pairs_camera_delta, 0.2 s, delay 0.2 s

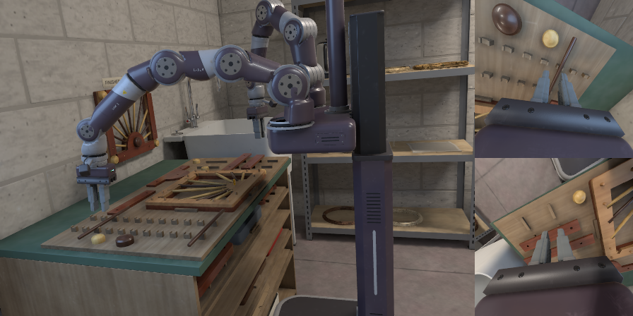R 95 -96 1617, 10 97 21, -56 23 -80, 17. L -394 138 1100, 1 97 24, -99 -2 14, 21. Base. Camera 435, -10 -97 -22

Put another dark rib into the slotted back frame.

R: position x=+0 y=+0 z=+0 | L: position x=-23 y=+26 z=-16 rotation rx=+1.1 ry=+10.7 rz=+3.4 | base forward=+0 left=+0 turn_left=+0.0
